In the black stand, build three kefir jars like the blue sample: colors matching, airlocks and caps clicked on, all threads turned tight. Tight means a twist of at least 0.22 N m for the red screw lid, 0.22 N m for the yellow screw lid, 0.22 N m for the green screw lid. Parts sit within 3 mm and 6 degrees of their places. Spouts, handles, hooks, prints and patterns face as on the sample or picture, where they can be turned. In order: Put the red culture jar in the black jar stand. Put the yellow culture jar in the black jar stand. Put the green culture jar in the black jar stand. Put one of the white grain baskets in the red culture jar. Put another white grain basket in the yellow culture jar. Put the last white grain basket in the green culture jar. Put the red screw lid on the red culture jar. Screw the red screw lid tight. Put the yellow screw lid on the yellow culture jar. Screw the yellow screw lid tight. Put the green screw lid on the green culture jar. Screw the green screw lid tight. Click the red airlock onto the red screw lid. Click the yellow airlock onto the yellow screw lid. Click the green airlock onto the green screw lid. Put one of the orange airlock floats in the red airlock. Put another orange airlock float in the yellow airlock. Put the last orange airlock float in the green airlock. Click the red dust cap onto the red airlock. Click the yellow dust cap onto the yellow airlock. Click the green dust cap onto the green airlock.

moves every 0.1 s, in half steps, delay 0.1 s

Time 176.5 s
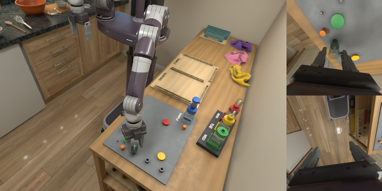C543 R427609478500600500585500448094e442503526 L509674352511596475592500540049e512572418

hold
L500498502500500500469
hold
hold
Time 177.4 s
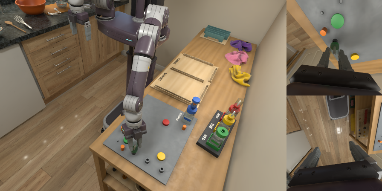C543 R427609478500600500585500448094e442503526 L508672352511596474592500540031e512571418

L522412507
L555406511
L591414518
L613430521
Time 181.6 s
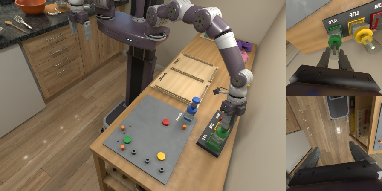C543 R426609479500600499585500448094e442503526 L611645369512596474592500540031e571555432

hold
L500536500
L500528500
L498520502
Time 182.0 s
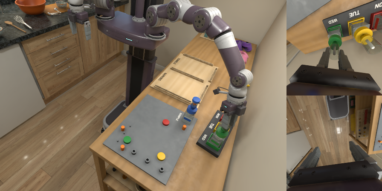C543 R426609480500600499585499448094e442503526 L611645369512596474592500540031e571555432

L498510502
L498502502
L498500504
hold
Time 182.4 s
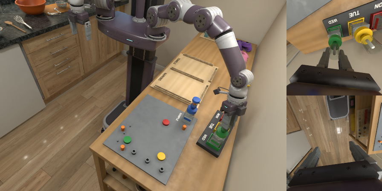C543 R427609478500600500585500448094e442503526 L611645369511596474592500540031e571554432

hold
L498500504500500500512
hold
hold
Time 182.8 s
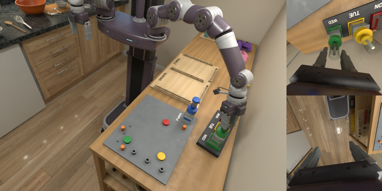C543 R427609478500600500585500448094e442503526 L611646369511596474592500540043e571554432

L498496502
L498494502
L498482502
L498468504500498500500
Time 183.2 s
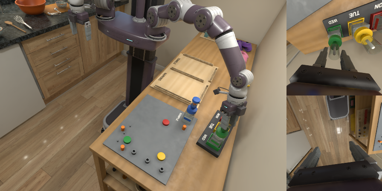C543 R427609478500600500585500448094e442503526 L611645369511596475592500540043e571554432

L492452508500488500500
L483444515502476502500
L467458526504456502500
L454480534504438502500
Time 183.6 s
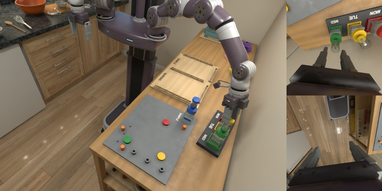C543 R427609478500600500585500448094e442503526 L609635371514596477585500552043e568546434

L438512539504424504500
L428542540504416506500
L430562535502414506500
L434574533502414506500
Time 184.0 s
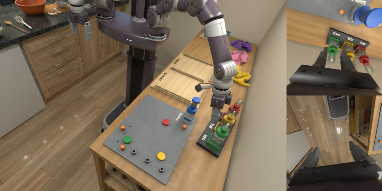C543 R427609479500600500585500448094e442503526 L595640379521597490542500591043e560540433

L440578535500412506500
L446578539500412506500
L452572540498416506500
L460566540496422506500
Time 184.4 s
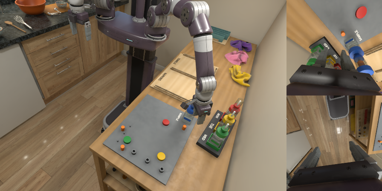C543 R427609478500600500585500448094e442503526 L582658386518598505478500597043e554549428

L470560535498438504500
L479552527498456502500
L487546517498476502500
L494540508498492502500
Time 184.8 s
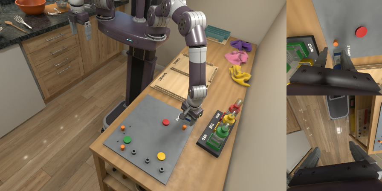C543 R427609478500600500585500448094e442503526 L576671393513599510440500580043e554557425

L498530504
L498518504
L500508504
L500504502
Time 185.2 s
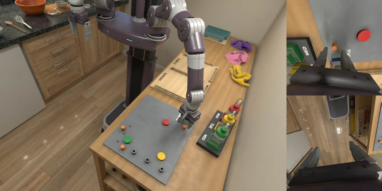C543 R427609478500600500585500448094e442503526 L576677393512599510438500579043e554563424

hold
hold
hold
L500514502500498500492
L500526502
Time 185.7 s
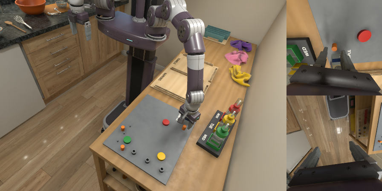C543 R427609478500600500585500448094e442503526 L576678393512599509438500579043e555564424

L500522500
L500510502
hold
hold
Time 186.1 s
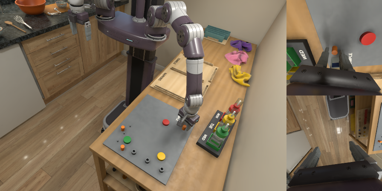C543 R427609478500600500585500448094e442503526 L576683393512599510438500578035e555568424

hold
L500498502500502500480
hold
hold
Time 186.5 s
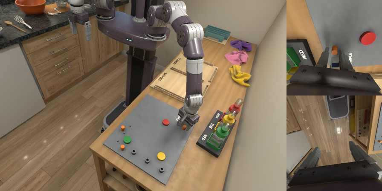C543 R427609478500600500585500448094e442503526 L576683393512599510438500579035e555568424

L498498502
L498490502
L498476502500500500496
L500460502
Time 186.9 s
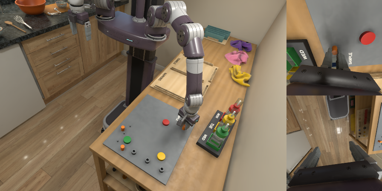C543 R427609478500600500585500448094e442503526 L576681393512599510438500579018e555568424

Re500502500 L500446504e500450502
L500424504
L498400502500498500500
L498380502
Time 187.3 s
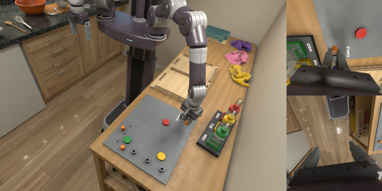C543 R427609478500600500585500448094e442504526 L576668393512599509438500579018e554557425

L500366504
L516366507502504500500
L543378514502510500500
L575404522502518500500
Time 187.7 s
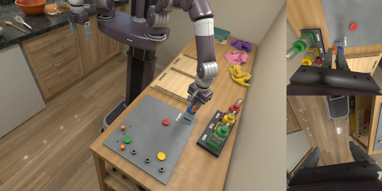C543 R427609479500600500585500448094e442504526 L579640393513599509440501580018e552537433

L608428529502528500500
L628452534502536500500
L634470536500542500500
L636484536500544498500
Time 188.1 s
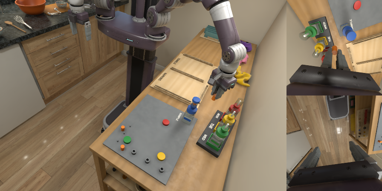C543 R427609478500600500585500448094e442504526 L602626399513599506459500591018e561529442

L636496538500544496500
L630506536500542498500
L620514532500538498500
L593520526500530498500
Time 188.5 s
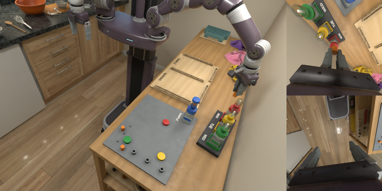C543 R427609479500600500585500448094e442504526 L631626406514599502490500600018e576536447

L557522517500518496500
L526516509500510496500
L508508504
L500504502
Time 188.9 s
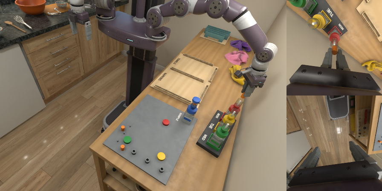C543 R427609479500600500585500448094e442504526 L642631409516599500503500600018e584544449

hold
hold
hold
hold
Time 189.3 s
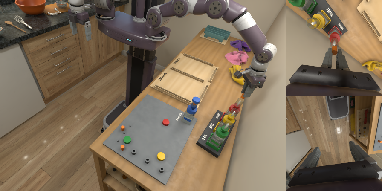C543 R427609479500600500585500448094e442504526 L642631409516599500503500600018e584545449

hold
L498510500
L500524500
L500532500
L500532502
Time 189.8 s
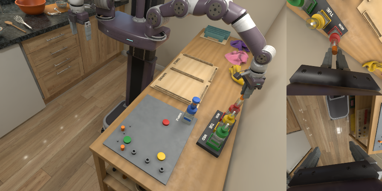C543 R427609479500600500585500448094e442504526 L643634409516599500503500600018e585546448

L500520502
L498508502
hold
hold
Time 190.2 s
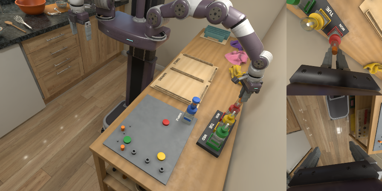C543 R427609479500600500585500448094e442504526 L643639409516599500503500600018e586549447

L498498502
hold
hold
hold
L498498502500500500517
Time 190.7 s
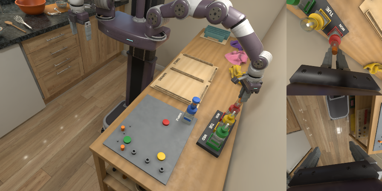C543 R427609479500600500585500448094e442504526 L643639409516599500503500600018e586550447

hold
hold
hold
L498488502
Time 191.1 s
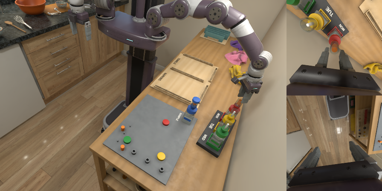C543 R427609479500600500585500448094e442504526 L643639409516599500503500600035e586550447

L496474502
L478464499500502500500
L446462493500506500500
L409468486500510500500
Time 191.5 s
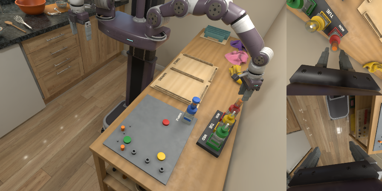C543 R427609479500600500585500448094e442504526 L639634409516599499504500600035e584546448

L381482482500512502500
L365496480500516502500
L361508479500520502500
L361514479500520502500
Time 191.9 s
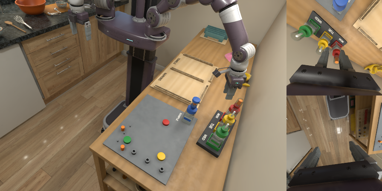C543 R427609479500600500585500448094e442504526 L614631404516599497515500599035e571532447

L361516479500520502500
L359520479500520502500
L359524481500520502500
L361526481500520502500
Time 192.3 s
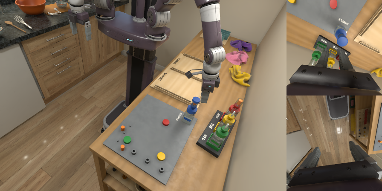C543 R427609479500600500585500448094e442504526 L584636399516599495530500596035e556527443

L361530481500520502500
L363532481500520502500
L363534481500522502500
L363538481500522502500
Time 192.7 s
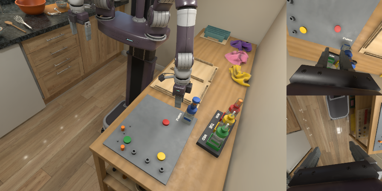C543 R427609478500600500585500448094e442504526 L554642394515599494544499590035e540528438

L363542481498520502500
L365546482498520502500
L367550482498520502500
L371556482500522502500
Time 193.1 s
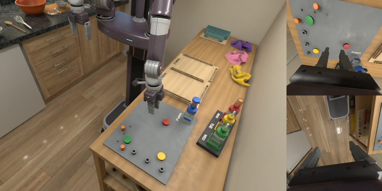C543 R427609478500600500585500448094e442504526 L525652390514599491557499582035e523535433

L375564484500522502500
L387572485498520504500
L407578486498518504500
L435570491498514502500
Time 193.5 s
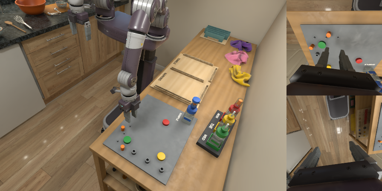C543 R426609478500600500585500448094e442503526 L500667386512599490569499573035e506549428

L466552498498508502500
L488532501498504502500
L496516502
L500506502
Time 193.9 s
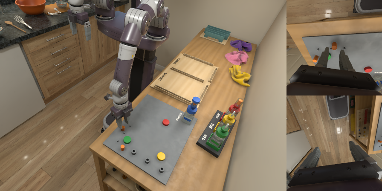C543 R427609479500600500585500448094e442503526 L493677385511599489572500569035e500561426

L500502502
hold
hold
hold
hold
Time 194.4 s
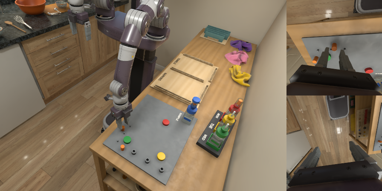C543 R427609479500600500585500448094e442503526 L493678385511599488573500569035e500562426

hold
L502498502
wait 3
L500514500
L500526500
L500522500
